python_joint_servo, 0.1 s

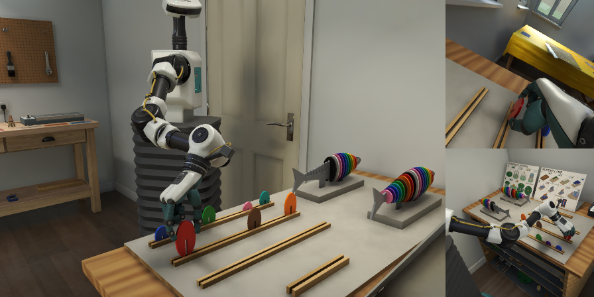R joints 9 59 61 18 -82 112, 295 -784 82, 17 -15 -97, -60 -80 2, 29, tips 15 16 124, 15 76 125, 6 44 67, -9 40 60, -21 39 54. Torso joints 414. Base. Camera 565 -1468 439, -25 94 -22, 97 25 -1
arm.servo_j([0.154, 1.030, 1.066, 0.317, -1.431, 1.947])
arm.gripper.move(0.029)
arm.move_thumb(0.015, 0.016, 0.124)
arm.move_index(0.015, 0.076, 0.125)
arm.move_middle(0.006, 0.044, 0.067)
arm.move_ring(-0.009, 0.040, 0.060)
arm.move_little(-0.021, 0.039, 0.054)
torso.move(0.414)
base.move(0.000, 0.000, 0.000)

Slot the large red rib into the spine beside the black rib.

arm.servo_j([0.043, 1.151, 1.247, 0.459, -1.510, 2.003])
arm.gripper.move(0.014)
arm.move_thumb(0.015, 0.028, 0.123)
arm.move_index(0.016, 0.065, 0.123)
arm.move_middle(0.006, 0.044, 0.065)
arm.move_ring(-0.009, 0.040, 0.059)
arm.move_little(-0.021, 0.040, 0.053)
